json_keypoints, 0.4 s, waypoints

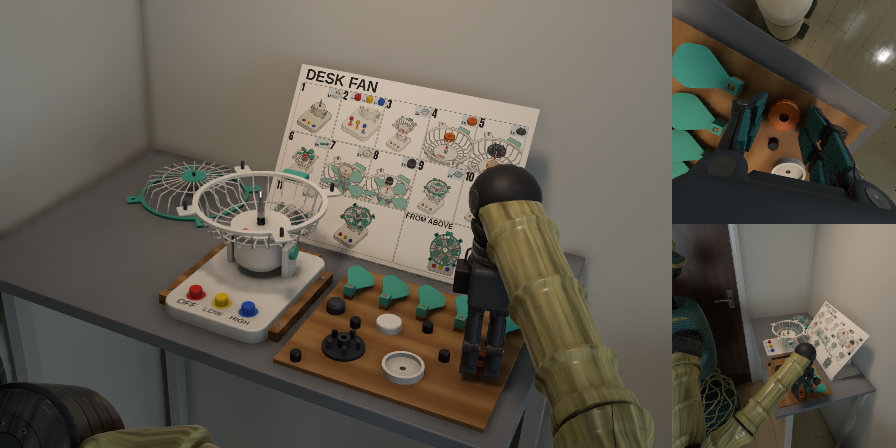R 525 -587 856, 0 0 -100, -100 -5 0, 53. Camera -397 -619 1543, 84 22 -49, 28 -96 4
{"arm": {"points": [525.0, -586.7, 976.4, 561.0, -584.9, 856.3, 488.2, -588.8, 856.6]}}

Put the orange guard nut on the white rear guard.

{"arm": {"points": [525.2, -586.6, 976.4, 549.2, -585.2, 856.3, 500.4, -587.8, 856.4]}}
